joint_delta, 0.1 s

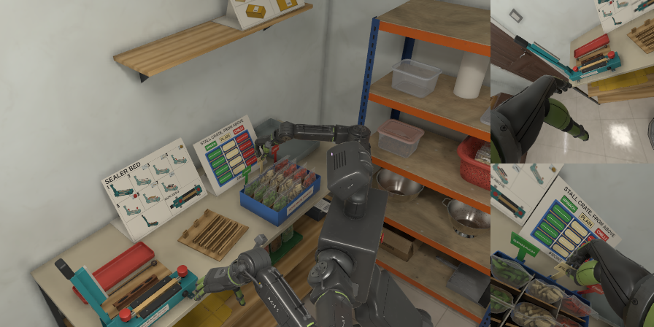R joints 88 84 -85 100 62 -57 43, 504 -498 183, 11 -4 -99, 94 -32 12, 0, tips 15 41 124, 25 52 125, 5 53 125, -9 38 58, -21 39 53. L joints 50 112 -15 131 106 -76 33, 308 359 345, 0 0 -100, -100 0 0, 96, tips 15 12 123, 21 -106 124, 4 -106 125, -13 -107 122, -28 -104 102. Torso joints 397. Base. Camera -59 1019 1361, 31 -74 -60, -93 -37 -4

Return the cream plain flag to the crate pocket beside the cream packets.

R501500501499501499499500t501502499i500499499m500499500r500500500l500500500 B500500500
